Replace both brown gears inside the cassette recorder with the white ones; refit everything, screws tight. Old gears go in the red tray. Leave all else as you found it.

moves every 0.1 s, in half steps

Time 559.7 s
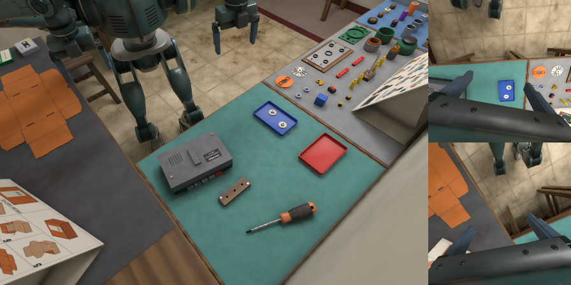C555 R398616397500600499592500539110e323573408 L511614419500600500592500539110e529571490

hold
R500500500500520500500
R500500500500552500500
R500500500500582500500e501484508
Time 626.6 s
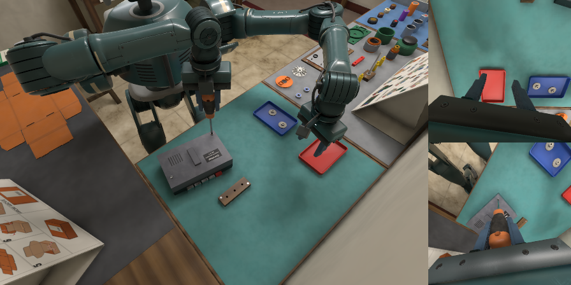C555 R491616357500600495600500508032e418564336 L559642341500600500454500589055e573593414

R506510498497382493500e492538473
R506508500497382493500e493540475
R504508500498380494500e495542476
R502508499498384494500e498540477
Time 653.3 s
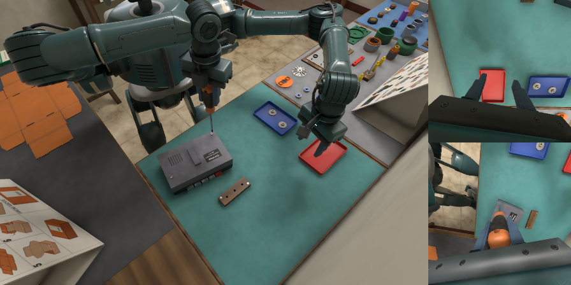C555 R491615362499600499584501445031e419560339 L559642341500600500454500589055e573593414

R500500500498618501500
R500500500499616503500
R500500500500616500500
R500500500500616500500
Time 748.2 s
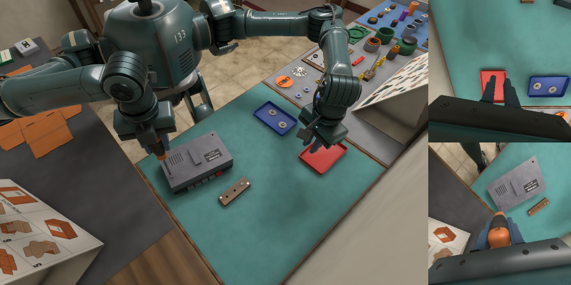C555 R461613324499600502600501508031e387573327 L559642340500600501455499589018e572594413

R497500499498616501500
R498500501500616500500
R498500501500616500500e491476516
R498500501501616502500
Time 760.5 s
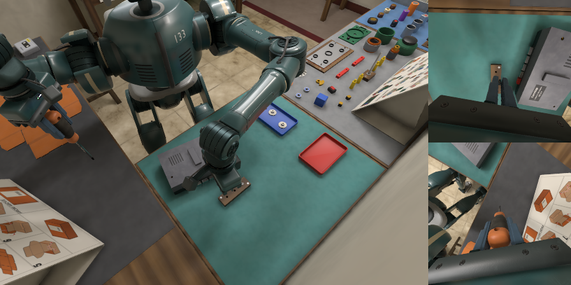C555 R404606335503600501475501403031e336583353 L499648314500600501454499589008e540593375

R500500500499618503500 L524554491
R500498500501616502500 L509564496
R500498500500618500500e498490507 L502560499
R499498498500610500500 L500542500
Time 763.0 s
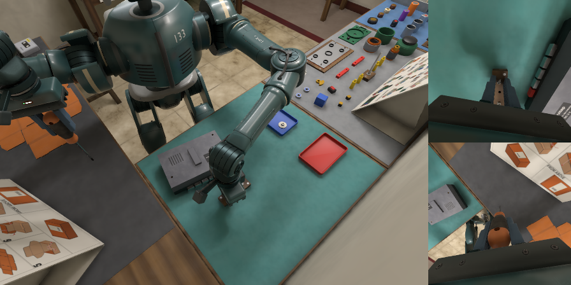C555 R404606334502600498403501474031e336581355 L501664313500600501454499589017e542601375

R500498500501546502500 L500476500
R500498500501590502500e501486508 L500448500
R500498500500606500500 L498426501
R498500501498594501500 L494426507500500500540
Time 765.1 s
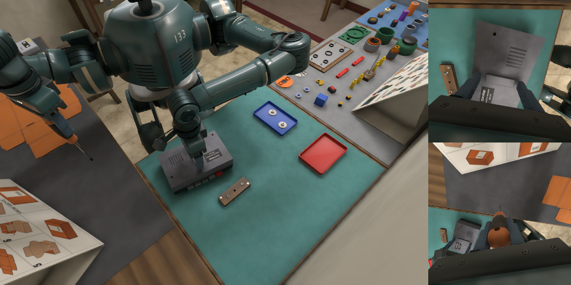C555 R404606334500600498412501547031e336579356 L477652341499600500455499589078e542591377

hold
L500500500
L500500500500500500460
L500500500500500500460
L500500500500500500460
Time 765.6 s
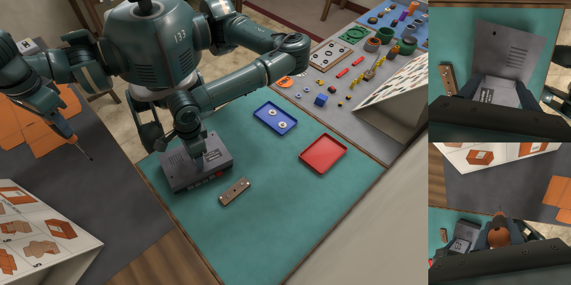C555 R404606334500600498412501547031e336579356 L477652341499600500455499589070e542591377

L500500500500500500460
L501500497500500500490
L501500497500500500490
L501500497499500498490
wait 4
L501488497
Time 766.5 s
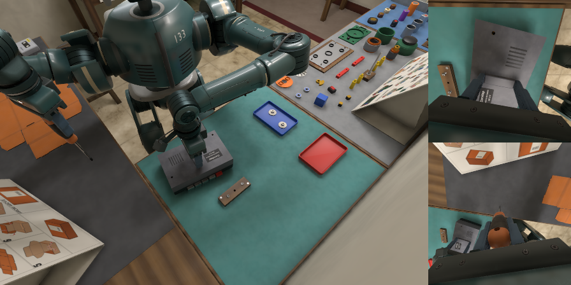C555 R404606334500600498412501547031e336579356 L476652341499600501455499589063e542591377

L501474497
L501452497
L502438499
L512440491
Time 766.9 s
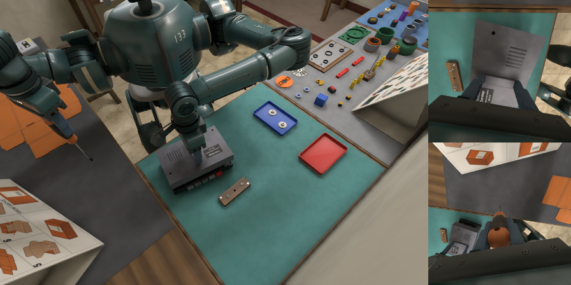C555 R404606334500600498412501547031e336579356 L477644341500600500455500589063e542587378

L526454479
L549476460
L567492445
L578500436
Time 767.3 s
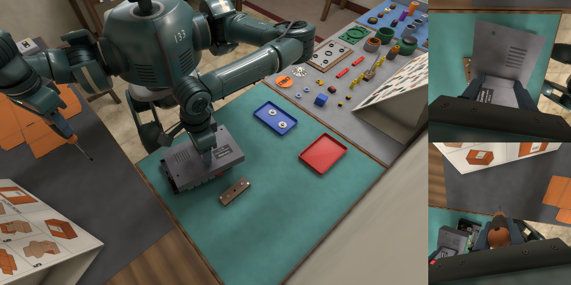C555 R404606334500600498412501547031e336579356 L486638333499600500455499589063e544586380

L578500436
L564500448
L544500464
L523500481
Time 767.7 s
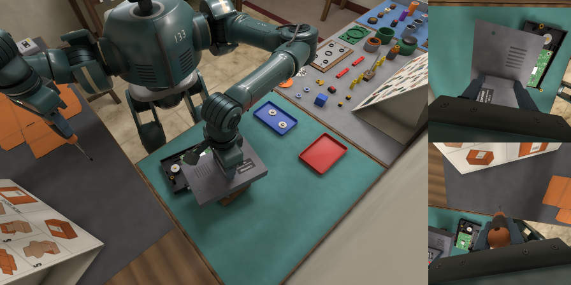C555 R404606334500600498412501547031e336579356 L499638323499600500455499589063e546588381

hold
hold
hold
hold
L521498492
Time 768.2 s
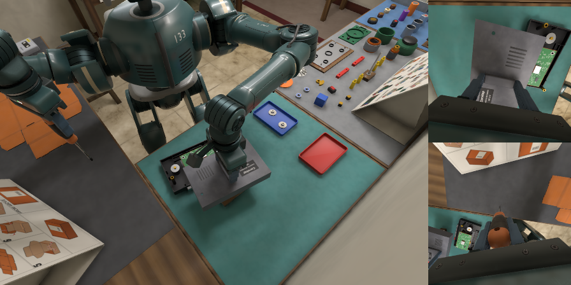C555 R404606334500600498412501547031e336579356 L500638322500600500455500589063e546589380

L544498481
L570500471
L586500463
L596500459
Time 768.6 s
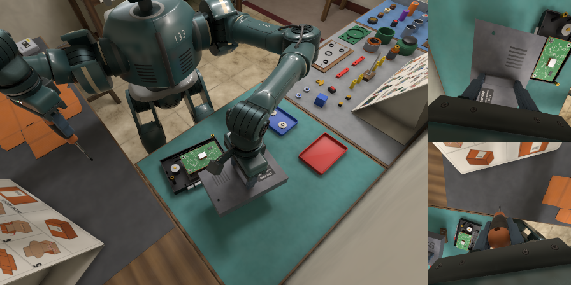C555 R404606334500600498412501547031e336579356 L513638317500600500455500589063e549590382

L599500458500500500500
L595502457
L591504459
L575514467
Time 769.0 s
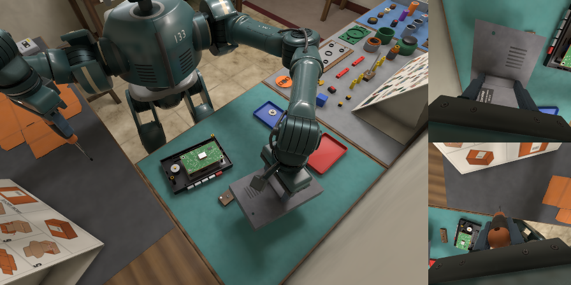C555 R404606334500600498412501547031e336579356 L533638308499600501455499589063e548592381

L553528477
L529552487
L512568493
L505572496
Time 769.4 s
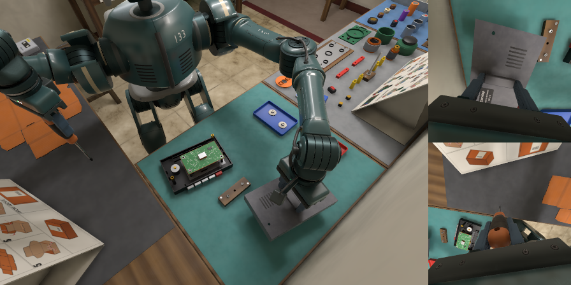C555 R404606334500600498412501547031e336579356 L541648305500600500455500589063e548597379

L501562497
L500544500
L498530501
L498514501
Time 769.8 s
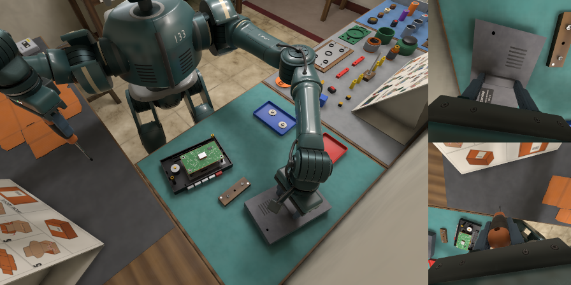C555 R404606334500600498412501547031e336579356 L542658305500600500455500589063e548602379

hold
hold
L500504500501500502515
hold
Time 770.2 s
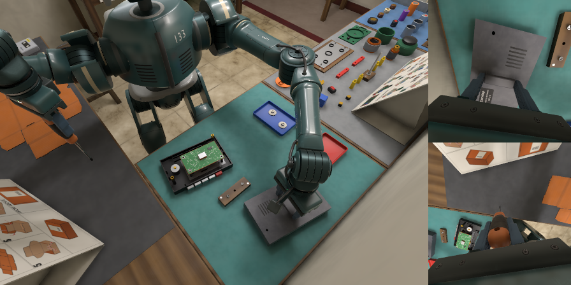C555 R404606334500600498412501547031e336579356 L542659305499600501455499589068e548602379

hold
hold
hold
hold
R525500497500508500500 L500474500
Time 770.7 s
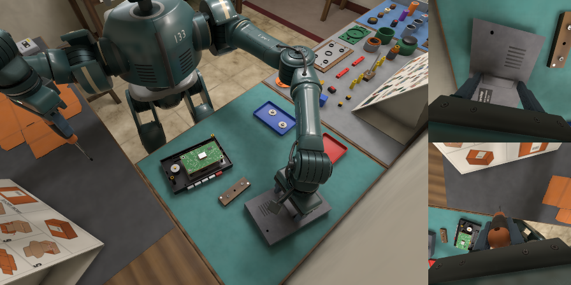C555 R404606334500600498412501547031e336579356 L541659305499600501455499589078e548602379

R554502496500516500500 L502446506
R584506496501524502500 L507432523
R603508495500530500500 L512438543e538460539
R613508493498532501500 L515450550500498500500
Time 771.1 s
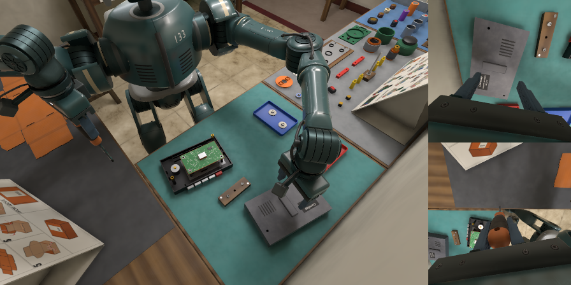C555 R422607333499600498422501563031e348567351 L543646311499600500455499589078e552596383

R613506493500532500500 L513466546
R615506492499532498500 L509482529
R614508491499532498500e608450480
R612508491499532498500
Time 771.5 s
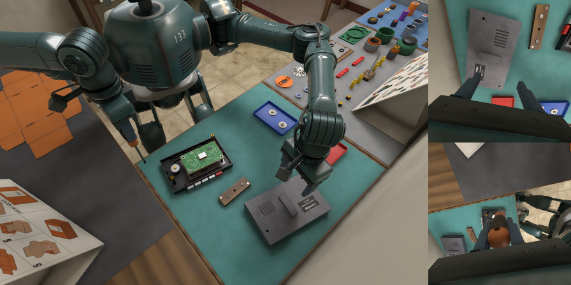C555 R446609332498600498438501579031e369556345 L544642316499600500454499589078e557593389

R615508492500534500500
R615506492500532500500
R607506493499530498500
R588506494499524498500
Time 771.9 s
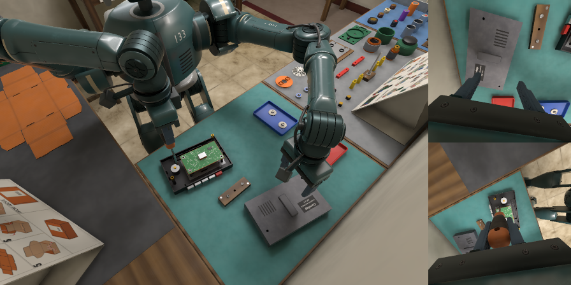C555 R469611331498600498457501590031e393551343 L544643315499600500454499589078e557593389

R561504496499518498500
R531502497
R510498498500504500500
R500498500
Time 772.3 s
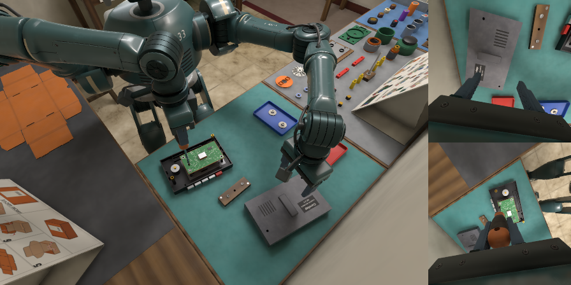C555 R475611330498600498463501593031e401551343 L544643315499600500454499589078e557593389

hold
R498502501
R498514501498500501500
R499528503
R499532503
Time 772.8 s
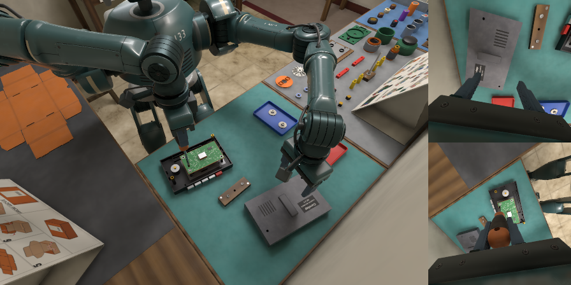C555 R474614331498600497463502593031e401551343 L544643315499600500454499589078e557593389

R498530501
R500526500
R500520500500494500500
R500510500500466500500
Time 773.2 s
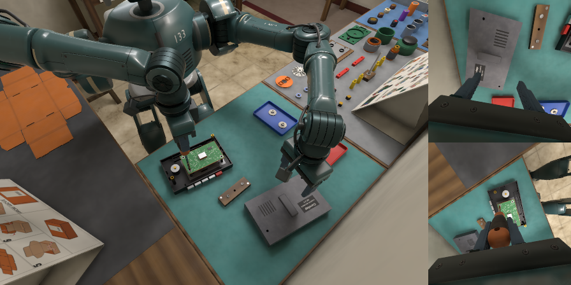C555 R474619331498600497461502592032e401553342 L544643316499600500454499589078e557593389

R498508501500432500500
R498508501502404499500
R498508501500388500500e488528475
R498508501500382500500e489528476
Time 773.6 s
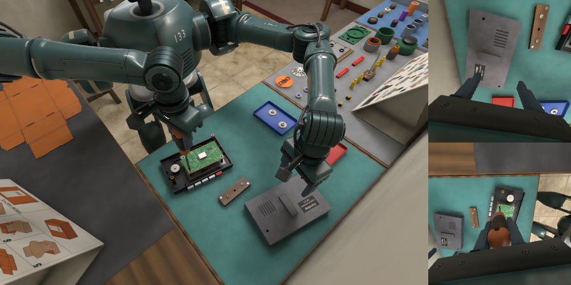C555 R474619331499600496416501554031e399557338 L544643316499600500454499589078e557593389

R497508499502380499500e488532475
R497508499502382499500
R497508499502382499500
R497508499500380500500
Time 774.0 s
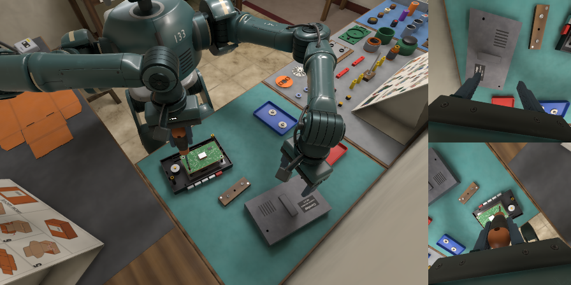C555 R473619331501600496404500473031e397563333 L544643316499600500454499589078e557593389

R497508499502380499500
R499508496503380501500
R499508496503382501500e500530483
R499508498502382499500e499528485
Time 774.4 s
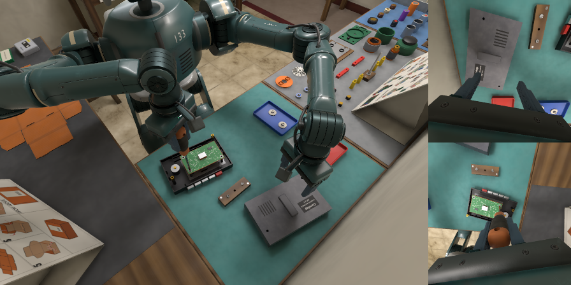C555 R473619331502600498456500410031e396570329 L544643316499600500454499589078e557593389

R499508498502382499500e501530485
R501508497502382499500e505532485
R501508497503380501500e508530486
R501508497500382500500
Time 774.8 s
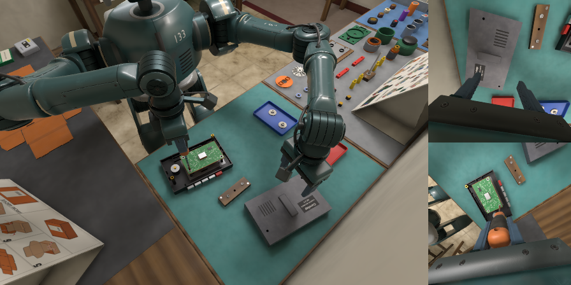C555 R473619331502600501537500407031e397575326 L544643316499600500454499589078e557593389

R502508499500382500500
R502508499503380501500
R504508499503380501500
R502508499503382501500e512520493
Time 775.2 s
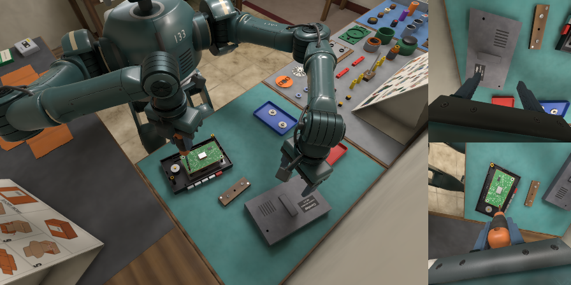C555 R474619331500600502594501466031e400581324 L544643316499600500454499589078e557593389

R502508499502382499500e506500500
R503508501502382499500e507498502
R503508501500384500500e507496502
R503508503500392500500e505494502
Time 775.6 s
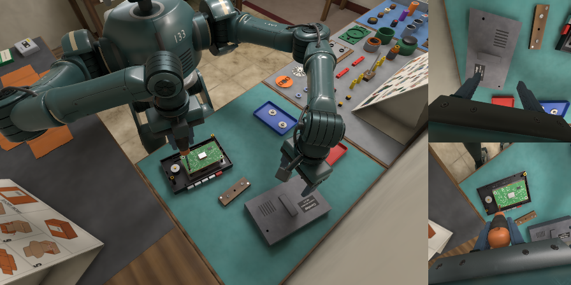C555 R474619331498600501589502546031e401580324 L544643316499600500454499589078e557593389

R503508501502410499500e504500500
R503508501502444499500
hold
R500508500500494500500
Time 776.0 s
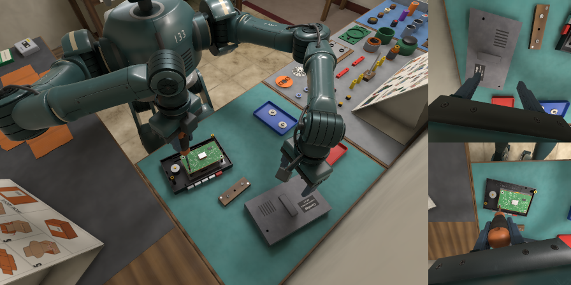C555 R475619331497600500562502579031e402580325 L544643316499600500454499589078e557593389

hold
hold
R499498498
R499488498501506497500
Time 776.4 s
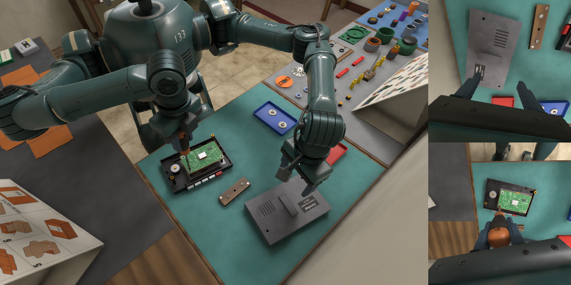C555 R475619331497600500561502579031e402580325 L544643315499600500454499589078e557593389

R497486499499534498500
R497492499498568501500
R497500499500594500500
R499500498500610500500e488478509
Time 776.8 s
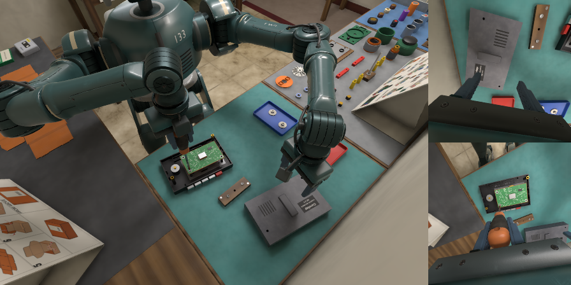C555 R474618331499600501592501538031e401578325 L544643315499600500454499589078e557593389

R497498499500616500500
R497498499500616500500
R498500501500616500500e487476511
R498500501500616500500
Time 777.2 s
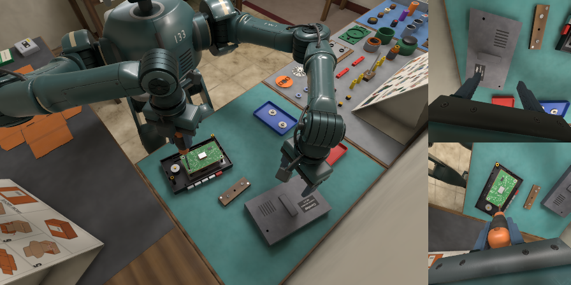C555 R474617330500600502590501457031e398573327 L544643315499600500454499589078e557593389

R498500501498618501500
R498500501500616500500
R498500501500616500500e492468518
R499498503500618500500
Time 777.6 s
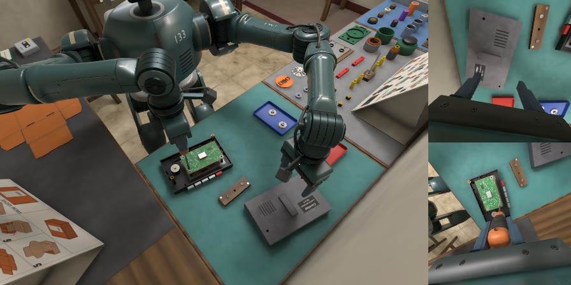C555 R473618330502600501529500404031e396567330 L544643315499600500454499589078e557593389

R499498503498618501500
R501500502498618501500
R501500502500618500500e502466523
R501500504500616500500
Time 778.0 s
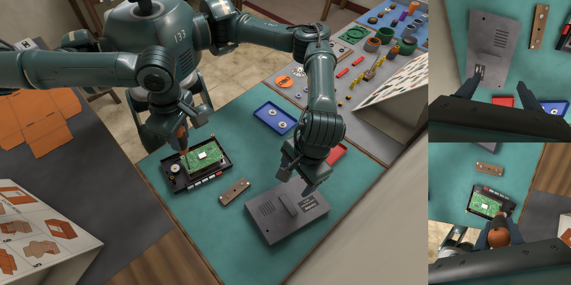C555 R473617331502600498447500415031e396561335 L544643315499600500454499589078e557593389

R501500504500616500500
R501500502500616500500e510466531
R502498499498616501500
R502498499498618501500
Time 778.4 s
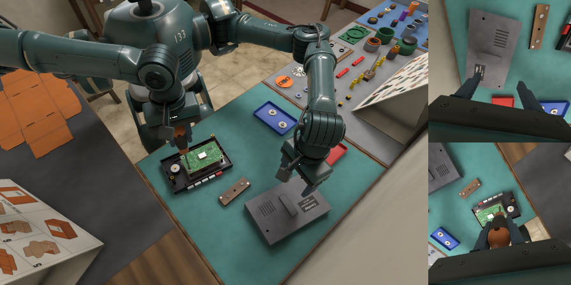C555 R473617331501600496402500482031e398554341 L544643316499600500454499589078e557593389

R503498501500618500500
R502500499500614500500
R502500499498606501500e521468537
R502502499498588501500
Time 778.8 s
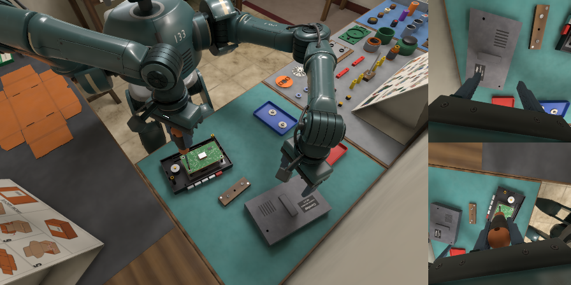C555 R474617331499600496418502557031e401547347 L544643315499600500454499589078e557593389

R502506499500552500500
R500514500502514499500
R498512501500468500500
R498506501500432500500
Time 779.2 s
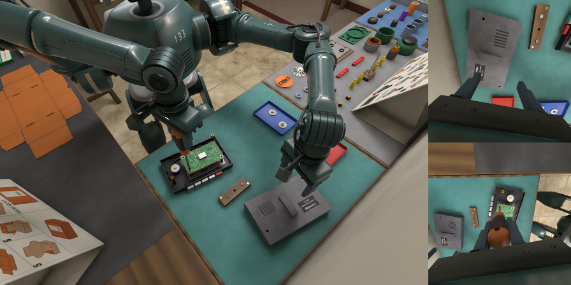C555 R474619331499600496418502557032e403546349 L544643316499600500454499589078e557593389

R498504501500404500500
R497504499502388499500
R497504499502382499500e481532467
R497504499502380499500
